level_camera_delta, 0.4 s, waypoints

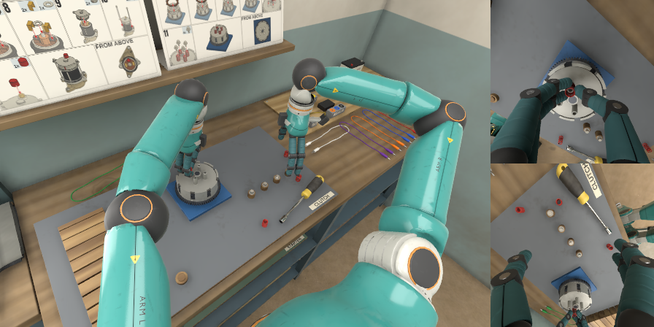R 166 510 533, 1 100 -1, 14 -1 -99, 126, tips 0 -72 145, 12 71 147, -12 71 146. L -107 569 505, -8 100 -3, 31 5 95, 5, tips 0 11 145, 12 -8 146, -12 -13 146. Base. Camera 692, 7 73 68, 100 -9 0

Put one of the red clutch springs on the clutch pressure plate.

R520527509500440500465t500516500i500480500m500478500 L500500500500500500508t500504500i500496501m500496500
